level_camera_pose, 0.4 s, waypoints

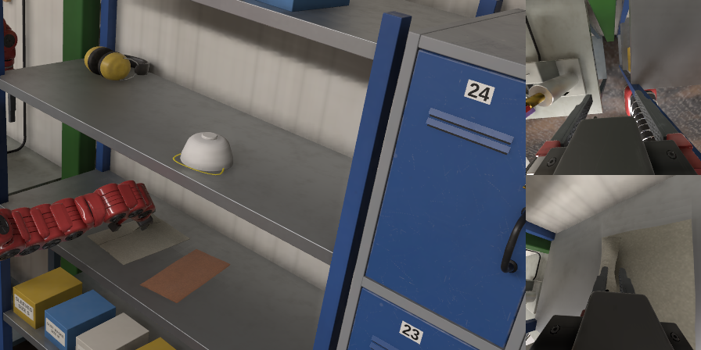R -221 1024 1743, -5 70 72, 61 59 -53, 20. L -679 820 1948, 0 100 0, 77 0 -64, 80. Camera 1057, 6 43 90, 99 -13 0
R445756686495570572561559447020 L330705737500600500577500436080

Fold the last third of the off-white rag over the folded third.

R447751676510579561570537440029
